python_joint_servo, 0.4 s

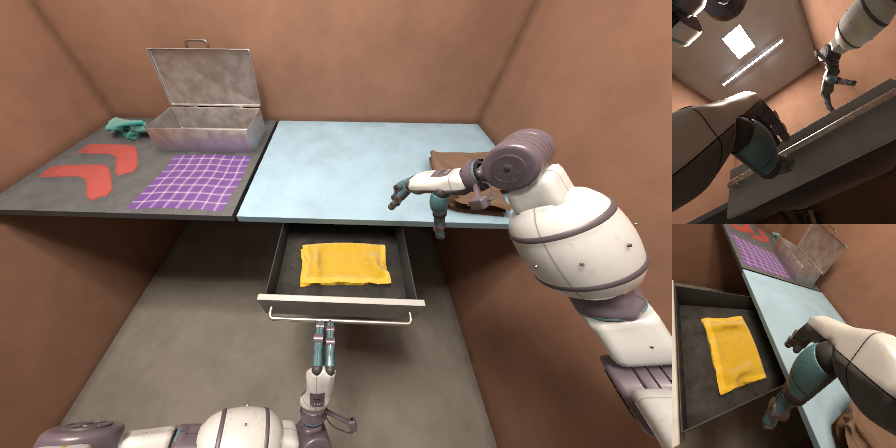R joints 54 43 -20 124 61 -87 0, 622 -186 971, 1 0 -100, 70 71 1, 119, tips 21 -14 152, 30 130 154, 5 130 155. L joints 34 35 -88 102 -117 -99 110, 389 36 764, 100 -1 0, 0 1 -100, 28, tips 21 -34 153, 30 -82 155, 6 -83 155. Torso joints 452. Base. Head 3 49. Camera 208 4 1406, 66 3 -75, 5 -100 0
right.servo_j([0.951, 0.747, -0.341, 2.168, 1.071, -1.522, -0.005])
right.gripper.move(0.119)
right.move_thumb(0.021, -0.014, 0.152)
right.move_index(0.030, 0.130, 0.154)
right.move_middle(0.005, 0.130, 0.155)
left.servo_j([0.592, 0.605, -1.540, 1.787, -2.043, -1.723, 1.926])
left.gripper.move(0.028)
left.move_thumb(0.021, -0.034, 0.153)
left.move_index(0.030, -0.082, 0.155)
left.move_middle(0.006, -0.083, 0.155)
torso.move(0.452)
base.move(0.000, 0.000, 0.000)
head.move(0.048, 0.851)

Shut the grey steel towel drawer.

right.move_thumb(0.021, -0.013, 0.152)
right.move_index(0.030, 0.129, 0.154)
right.move_middle(0.006, 0.129, 0.154)
left.servo_j([0.610, 0.600, -1.525, 1.779, -2.021, -1.705, 1.938])
